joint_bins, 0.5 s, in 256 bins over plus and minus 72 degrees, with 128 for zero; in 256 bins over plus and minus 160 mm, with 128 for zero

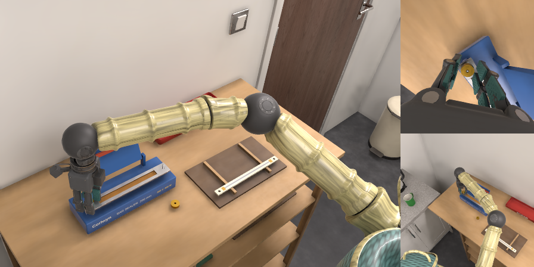R joints 114 2 76 63 -63 -90 -144, 831 186 103, 1 0 -100, 39 -92 0, 36. Torso joints 462. Base. Camera 249 663 1054, 35 -64 -68, -83 -55 9

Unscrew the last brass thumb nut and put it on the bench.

134 126 117 128 138 134 223 82 128 128 128 128
